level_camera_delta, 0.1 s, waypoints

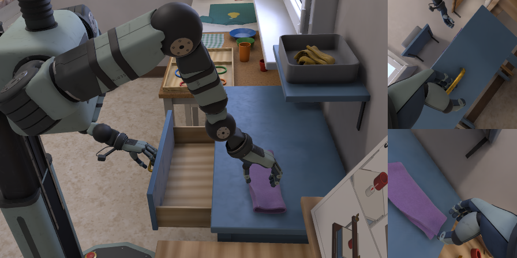R 133 660 734, 1 100 -1, 100 -1 -1, 46, tips 12 10 104, 18 68 105, 4 69 105, -11 69 102. L -208 864 1062, 48 87 -14, -84 49 23, 29, tips 13 -18 105, 18 -58 105, 4 -61 106, -10 -61 102. Base. Camera 1537, -3 56 83, 100 6 0

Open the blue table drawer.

R500500500500499500501t500500500i500500500m500499500r500499500 L497495500501501501498t500501500i500504500m500500500r499501500 B500500500
